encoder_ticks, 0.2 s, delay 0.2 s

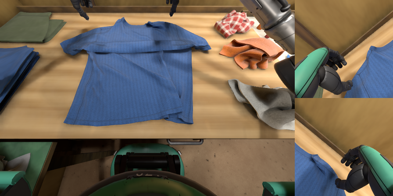R joints 94 33 -60 91 39 -70 44, 722 -95 931, 33 4 -94, 93 13 34, 42, tips 15 18 124, 21 75 125, 4 75 125, -12 76 121, -27 78 109. L joints 108 59 -80 98 57 -54 42, 700 242 927, 33 -3 -94, -94 10 -33, 42, tips 15 -18 124, 21 -75 125, 4 -76 125, -13 -76 122, -28 -77 109. Torso joints 116. Base. Head 0 46. Camera 205 0 1123, 45 0 -89, 0 -100 0
3113,2423,1361,3082,2489,1257,2550,42,15,18,124,21,75,125,4,75,125,-12,76,121,-27,78,109,3276,2718,1136,3167,2697,1432,2525,42,15,-18,124,21,-75,125,4,-76,125,-13,-76,122,-28,-77,109,116,0,0,2048,2048,2568

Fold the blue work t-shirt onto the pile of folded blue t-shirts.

3132,2341,1350,2923,2536,1243,2490,40,15,19,124,21,74,125,4,75,125,-12,75,121,-27,77,109,3270,2622,1126,3049,2766,1391,2449,40,15,-19,124,21,-74,125,4,-75,125,-13,-75,122,-28,-78,109,116,0,0,2048,2048,2567
